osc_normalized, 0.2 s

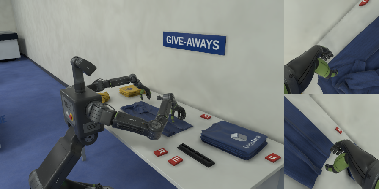R 600 -247 99, 1 0 -100, 98 17 1, 50, tips 15 14 124, 21 79 125, 4 80 125, -13 80 122, -28 82 109. L 677 229 101, 0 -1 -100, -99 17 0, 50, tips 15 -14 124, 21 -79 125, 4 -80 125, -13 -80 122, -28 -82 109. Base. Camera -435 -1341 828, 53 78 -34, 82 -58 -3

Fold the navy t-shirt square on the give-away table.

[0.001, -0.002, -0.001, 0.000, 0.000, 0.000, -0.05, 0.000, 0.000, 0.000, 0.000, 0.000, 0.000, 0.000, 0.000, 0.000, 0.000, 0.000, 0.000, 0.000, 0.000, 0.000, -0.168, 0.043, -0.021, 0.001, 0.003, 0.056, 0.00, 0.000, 0.000, 0.000, 0.000, 0.007, 0.000, 0.000, 0.007, 0.000, 0.000, 0.014, 0.000, 0.000, 0.014, 0.000, 0.000, 0.000, 0.000]
